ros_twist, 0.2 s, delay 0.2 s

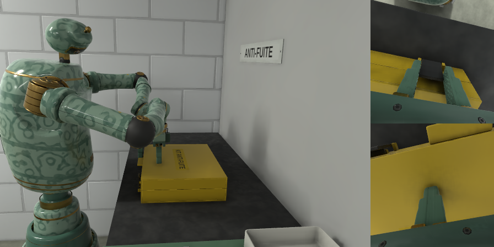R 424 -72 927, 2 -1 -100, 3 100 -1, 0. L 350 112 894, -2 0 -100, 5 100 0, 36. Base. Camera 354 -1153 1328, 15 96 -22, 99 -15 2

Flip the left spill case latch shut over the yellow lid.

right_twist: {linear: {x: -0.003, y: -0.007, z: 0.040}, angular: {x: 0.00, y: 0.00, z: 0.00}}
right_gripper: {position: 0.010}
left_twist: {linear: {x: 0.001, y: 0.005, z: 0.014}, angular: {x: 0.00, y: 0.00, z: 0.00}}
left_gripper: {position: 0.050}
cmd_vel: {linear: {x: 0.000, y: 0.000}, angular: {z: 0.00}}
